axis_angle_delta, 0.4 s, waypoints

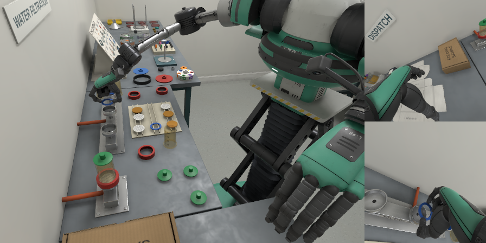R 512 -441 104, 0 0 -100, 83 -56 0, 25, tips 16 19 107, 16 74 108, 6 45 64, -10 43 57, -21 41 52. L 440 270 287, 1 0 -100, -100 0 -1, 96, tips 15 12 123, 21 -106 124, 4 -106 125, -13 -107 122, -28 -104 102. Camera 714 330 585, -48 -64 -60, -82 57 3

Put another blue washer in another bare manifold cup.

right position: 0.0 0.0 -1.2; rotation: 0.02 -0.02 1.00 14.2; gripper: 1.0; thumb: 0.0 0.4 -0.1; index: 0.1 -0.5 -0.1; middle: 0.0 0.0 -0.1; ring: 0.0 0.0 -0.1; little: 0.0 0.0 0.0
left position: 0.0 0.0 0.0; rotation: -0.40 0.91 0.05 0.5
